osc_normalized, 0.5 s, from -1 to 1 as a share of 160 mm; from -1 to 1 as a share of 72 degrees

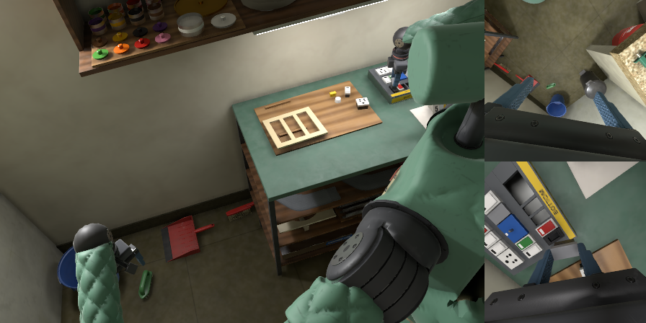R 489 -848 941, 1 0 -100, -57 82 0, 45. L 649 498 1094, 0 0 -100, 0 100 0, 110. Base. Camera 16 539 2076, 49 -43 -76, -76 -64 -12

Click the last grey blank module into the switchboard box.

[-0.141, -0.396, -0.110, -0.001, -0.001, 0.251, 0.36, -0.001, 0.002, -0.001, 0.000, 0.000, 0.000, -1.00, 0.000, 0.000, 0.000]
